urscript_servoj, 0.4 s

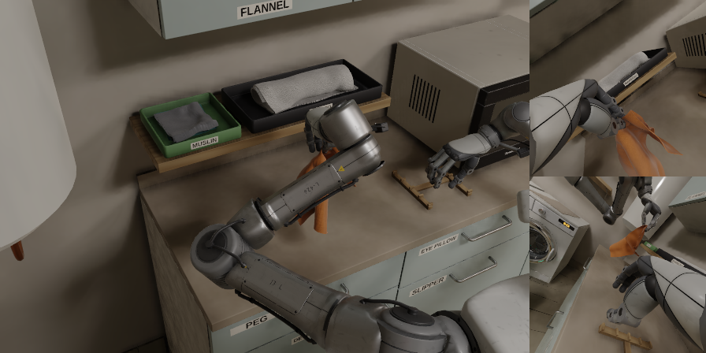R joints 52 47 -25 88 113 -81 -52, 662 -170 113, -2 37 -93, -6 93 37, 42, tips 14 22 134, 25 80 136, 6 80 135, -12 80 132. L joints 64 51 -33 127 43 -103 69, 650 180 293, 29 -5 -96, -96 -5 -29, 0, tips 18 -45 133, 26 -56 136, 7 -53 135, -11 -51 132. Torso joints 663. Base. Camera -330 543 996, 78 -18 -61, -23 -97 -1
servoj([0.9130, 0.8194, -0.4295, 1.5296, 1.9735, -1.4156, -0.9075]) # right
rq_move(151) # right
set_thumb([0.014, 0.022, 0.134]) # right
set_index([0.025, 0.080, 0.136]) # right
set_middle([0.006, 0.080, 0.135]) # right
set_ring([-0.012, 0.080, 0.132]) # right
servoj([1.1236, 0.8817, -0.5755, 2.2170, 0.7428, -1.8042, 1.1993]) # left
rq_move(255) # left
set_thumb([0.018, -0.045, 0.133]) # left
set_index([0.026, -0.056, 0.136]) # left
set_middle([0.007, -0.053, 0.135]) # left
set_ring([-0.011, -0.051, 0.132]) # left
set_torso([0.663])
set_base([0.000, 0.000, 0.0000])

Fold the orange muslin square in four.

servoj([0.9136, 0.8198, -0.4287, 1.5301, 1.9746, -1.4159, -0.9063]) # right
set_thumb([0.014, 0.021, 0.134]) # right
set_middle([0.006, 0.081, 0.135]) # right
servoj([1.2617, 0.8674, -0.7638, 2.1766, 0.7142, -1.8220, 1.3923]) # left
set_thumb([0.023, -0.081, 0.113]) # left
set_index([0.019, -0.032, 0.124]) # left
set_middle([0.005, -0.041, 0.129]) # left
set_torso([0.662])
